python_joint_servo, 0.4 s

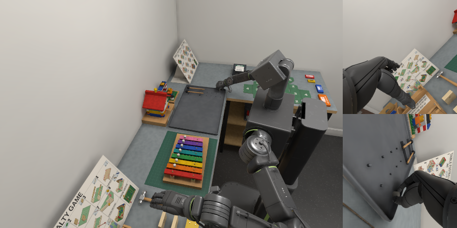R joints 48 79 -87 58 112 -7 -53, 451 -698 798, 9 -51 -85, 98 18 0, 4, tips 13 28 104, 13 51 105, 5 37 55, -8 33 50, -18 33 45. L joints 105 128 -68 112 109 -69 -15, 280 551 1180, 35 0 -94, -94 0 -35, 81, tips 13 10 103, 18 -89 104, 3 -90 105, -11 -90 102, -24 -88 86. Torso joints 719. Base. Camera 94 803 1845, 38 -65 -66, -89 -45 -7
right.servo_j([0.842, 1.373, -1.514, 1.014, 1.954, -0.126, -0.928])
right.gripper.move(0.004)
right.move_thumb(0.013, 0.028, 0.104)
right.move_index(0.013, 0.051, 0.105)
right.move_middle(0.005, 0.037, 0.055)
right.move_ring(-0.008, 0.033, 0.050)
right.move_little(-0.018, 0.033, 0.045)
left.servo_j([1.834, 2.232, -1.195, 1.957, 1.901, -1.202, -0.255])
left.gripper.move(0.081)
left.move_thumb(0.013, 0.010, 0.103)
left.move_index(0.018, -0.089, 0.104)
left.move_middle(0.003, -0.090, 0.105)
left.move_ring(-0.011, -0.090, 0.102)
left.move_little(-0.024, -0.088, 0.086)
torso.move(0.719)
base.move(0.000, 0.000, 0.000)

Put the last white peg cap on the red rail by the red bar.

right.servo_j([1.019, 1.495, -1.580, 1.183, 1.550, -0.227, -0.544])
right.gripper.move(0.000)
right.move_thumb(0.014, 0.037, 0.101)
right.move_index(0.014, 0.042, 0.102)
right.move_middle(0.005, 0.038, 0.053)
right.move_ring(-0.008, 0.034, 0.048)
right.move_little(-0.018, 0.034, 0.043)
